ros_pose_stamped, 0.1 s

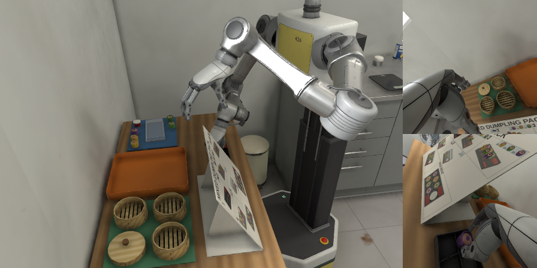R 470 -28 892, 1 1 -100, 88 48 1, 23, tips 14 24 134, 16 77 135, 7 48 68, -11 47 60. L 624 257 1329, 0 0 -100, -100 0 0, 104, tips 9 10 133, 25 -112 135, 7 -113 135, -11 -113 131. Base. Camera 921 1012 1769, -29 -79 -55, -92 38 -6
right_pose: {position: {x: 0.4699, y: -0.0282, z: 0.8918}, orientation: {x: 0.512, y: 0.859, z: 0.006, w: 0.004}}
right_gripper: {position: 0.0226}
right_thumb: {thumb_x: 0.0142, thumb_y: 0.0240, thumb_z: 0.1340}
right_index: {index_x: 0.0162, index_y: 0.0771, index_z: 0.1353}
right_middle: {middle_x: 0.0067, middle_y: 0.0484, middle_z: 0.0677}
right_ring: {ring_x: -0.0108, ring_y: 0.0465, ring_z: 0.0599}
left_pose: {position: {x: 0.6243, y: 0.2569, z: 1.3293}, orientation: {x: 0.707, y: -0.707, z: -0.001, w: 0.001}}
left_gripper: {position: 0.1037}
left_thumb: {thumb_x: 0.0088, thumb_y: 0.0099, thumb_z: 0.1331}
left_index: {index_x: 0.0249, index_y: -0.1125, index_z: 0.1348}
left_middle: {middle_x: 0.0065, middle_y: -0.1126, middle_z: 0.1353}
left_ring: {ring_x: -0.0113, ring_y: -0.1131, ring_z: 0.1313}
base: {forward: 0.0000, left: 0.0000, turn_left: 0.000}

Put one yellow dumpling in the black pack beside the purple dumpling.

right_pose: {position: {x: 0.4750, y: -0.0344, z: 0.9246}, orientation: {x: 0.512, y: 0.859, z: 0.005, w: 0.004}}
right_gripper: {position: 0.0228}
right_thumb: {thumb_x: 0.0144, thumb_y: 0.0240, thumb_z: 0.1340}
right_index: {index_x: 0.0162, index_y: 0.0766, index_z: 0.1350}
right_middle: {middle_x: 0.0067, middle_y: 0.0474, middle_z: 0.0717}
right_ring: {ring_x: -0.0108, ring_y: 0.0450, ring_z: 0.0634}
left_pose: {position: {x: 0.6242, y: 0.2570, z: 1.3294}, orientation: {x: 0.707, y: -0.707, z: -0.001, w: 0.001}}
base: {forward: 0.0002, left: -0.0001, turn_left: 0.000}
